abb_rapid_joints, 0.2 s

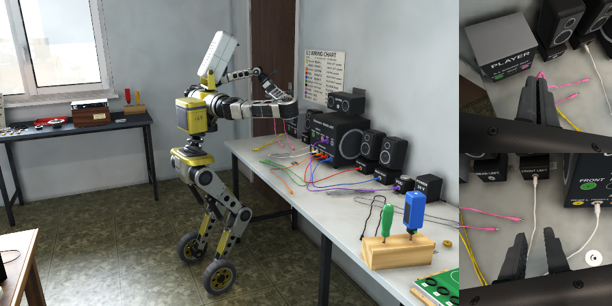R joints 100 66 -87 136 -111 83 71, 421 -220 208, 57 0 -82, 1 -100 0, 23. L joints 103 37 -88 84 -81 59 1, 589 86 281, 44 -49 -75, -74 -67 0, 2. Torso joints 331. Base. Camera -847 -1713 698, 48 82 -33, 86 -52 -4
T_ROB_R: MoveAbsJ [100.0,65.5,-87.4,135.6,-111.3,83.2,70.9], vmax, fine, tool0;
T_ROB_R: g_MoveTo 22.6;
T_ROB_L: MoveAbsJ [102.9,36.9,-88.2,84.1,-81.0,59.3,0.7], vmax, fine, tool0;
T_ROB_L: g_MoveTo 1.6;
Set_torso [331.4];
Set_base [0.0,0.0,0.0];

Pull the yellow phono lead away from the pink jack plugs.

T_ROB_R: MoveAbsJ [100.2,65.5,-87.3,135.5,-111.0,83.4,70.8], vmax, fine, tool0;
T_ROB_L: MoveAbsJ [106.2,36.1,-85.2,78.5,-73.0,63.3,-9.3], vmax, fine, tool0;
T_ROB_L: g_MoveTo 0.2;
Set_torso [329.9];
